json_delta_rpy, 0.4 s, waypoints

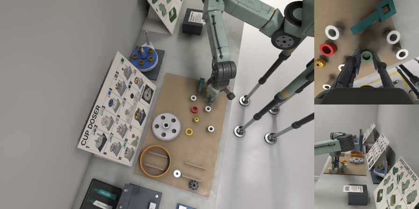R 461 299 37, 0 0 -100, -50 -87 0, 32. Base. Camera 537 753 961, 17 -35 -92, -95 -29 -7

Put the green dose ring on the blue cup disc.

{"arm": {"position": {"x": 20.8, "y": -6.3, "z": 45.0}, "rotation": {"roll": -0.1, "pitch": 0.1, "yaw": 0.2}, "grip": 0.20}, "base": {"forward": -0.1, "left": 0.2, "turn_left": 0.0}}
